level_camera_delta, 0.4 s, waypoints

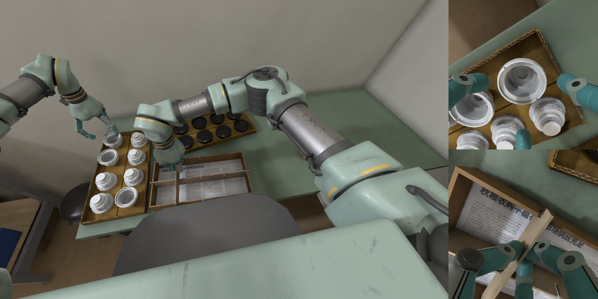R -169 530 297, 2 100 0, 99 -2 15, 0, tips 0 -8 146, 4 4 146, -5 4 146. L -467 488 440, 0 100 0, -19 0 98, 79, tips 0 47 147, 41 -24 147, -41 -24 147. Base. Camera 590, 0 81 58, 100 0 0

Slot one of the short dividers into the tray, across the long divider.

R500521500500500500550t500533474i463477457m536477458 L500500500500500500501t500500500i500500500m500500500 B500500500
